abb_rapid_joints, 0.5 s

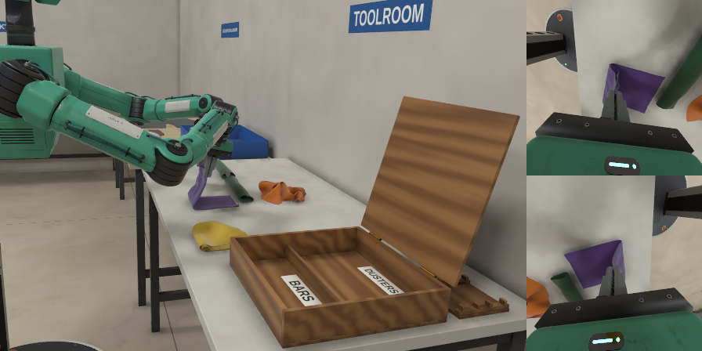R joints 63 12 -62 82 75 -102 -28, 590 17 976, -20 17 -96, -98 -2 20, 3. L joints 65 33 -66 92 85 -98 -33, 587 137 979, -20 -18 -96, 98 1 -20, 3. Torso joints 703. Base. Camera 299 -1587 1378, 28 93 -24, 96 -28 4
T_ROB_R: MoveAbsJ [63.0,12.4,-62.4,81.9,75.3,-102.1,-27.5], vmax, fine, tool0;
T_ROB_R: g_MoveTo 2.7;
T_ROB_L: MoveAbsJ [65.4,33.3,-66.3,92.2,85.0,-97.9,-33.0], vmax, fine, tool0;
T_ROB_L: g_MoveTo 2.7;
Set_torso [703.3];
Set_base [0.0,0.0,0.0];

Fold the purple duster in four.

T_ROB_R: MoveAbsJ [65.0,14.9,-65.5,88.3,75.7,-99.5,-23.3], vmax, fine, tool0;
T_ROB_R: g_MoveTo 1.2;
T_ROB_L: MoveAbsJ [65.4,35.5,-65.9,98.6,83.0,-96.7,-29.8], vmax, fine, tool0;
T_ROB_L: g_MoveTo 3.2;
Set_base [-0.1,0.0,0.0];
